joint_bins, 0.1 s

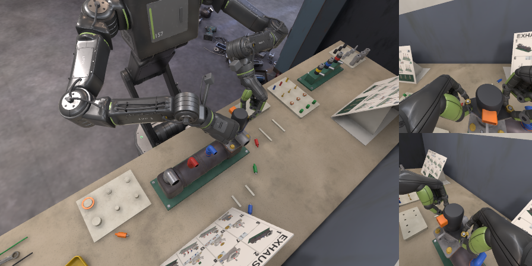R joints 73 38 -69 95 84 -57 30, 522 -43 212, -23 38 -90, 86 51 0, 2, tips 15 35 124, 16 61 124, 7 44 72, -10 40 64, -21 40 58. L joints 68 31 -69 116 33 -95 110, 519 59 213, 23 -38 -90, -86 -51 -1, 2, tips 15 -34 124, 16 -59 125, 6 -44 72, -9 -40 64, -21 -39 58. Torso joints 443. Base. Camera 769 -378 821, -40 35 -85, 58 81 6

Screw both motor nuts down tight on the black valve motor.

128 128 128 128 128 128 128 0 128 128 128 128 128 128 128 128 126 128 128 127 129 128 127 128 128 128 128 128 128 128 1 128 128 128 128 129 128 128 128 127 128 128 127 128 128 127 128 128 128 128
